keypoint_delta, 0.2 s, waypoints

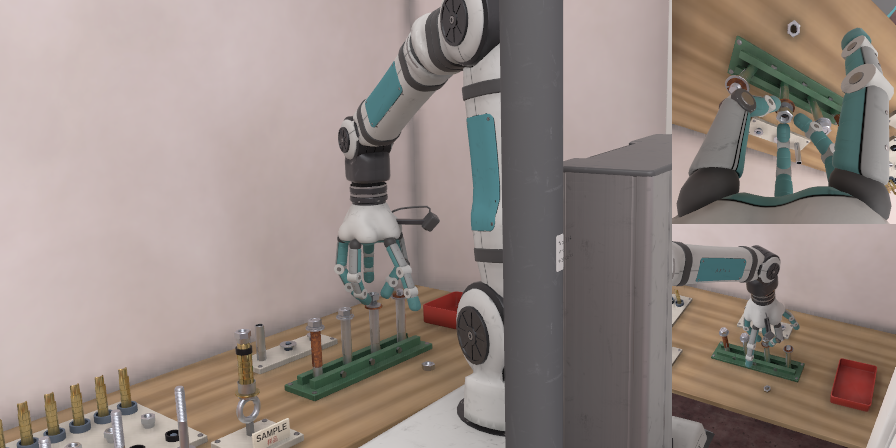R 40 396 1341, 0 100 0, -94 0 -35, 26, tips 0 -21 146, 92 -30 144, 12 17 147, -13 17 146, -91 -29 145. Camera 1337, -1 20 98, 100 5 0

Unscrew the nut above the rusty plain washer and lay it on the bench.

R499500499501501460500501542t500500500i520494486m501500500r501500501l480493486
